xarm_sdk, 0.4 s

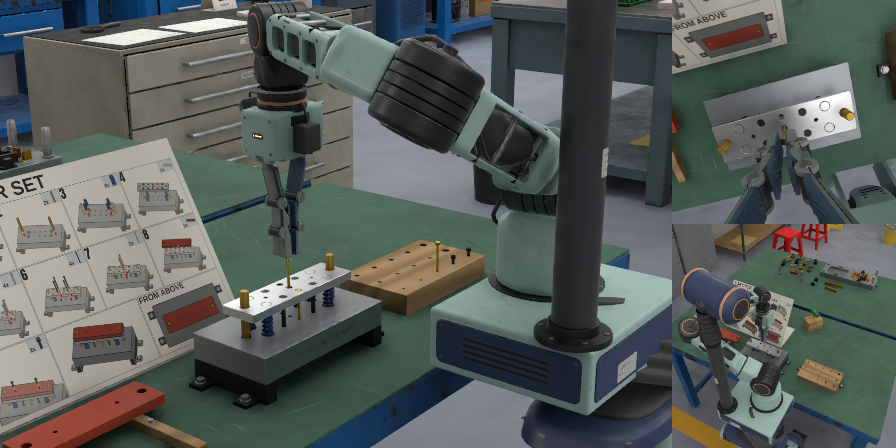R 319 181 995, 0 0 -100, 0 -100 0, 6. Base. Camera -624 1220 1484, 60 -73 -32, -77 -63 -1
arm.set_servo_cartesian([318.5, 180.7, 994.6, 179.8, 0.2, -0.2])
arm.set_gripper_position(38)
base.move(0.0, 0.0, 0.0)

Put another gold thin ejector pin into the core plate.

arm.set_servo_cartesian([317.8, 179.8, 953.2, 179.7, 0.1, -0.2])
arm.set_gripper_position(0)
base.move(0.1, 0.1, 0.0)
